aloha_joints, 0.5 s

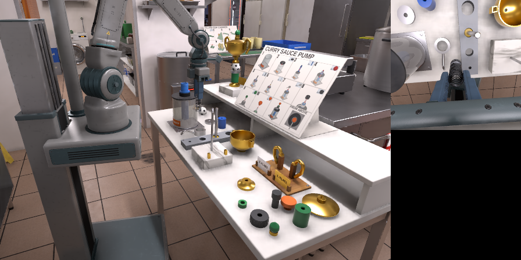R joints -49 15 -36 127 13 42 -9, 419 109 206, 0 0 -100, 23 -97 0, 25. Torso joints 495. Base. Camera 211 -935 527, 17 90 -41, 98 -18 0
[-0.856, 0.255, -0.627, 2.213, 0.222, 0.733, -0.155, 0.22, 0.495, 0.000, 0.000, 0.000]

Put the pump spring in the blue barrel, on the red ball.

[-1.041, 0.142, -0.580, 2.050, 0.095, 0.977, 0.179, 0.01, 0.495, 0.000, 0.000, 0.000]
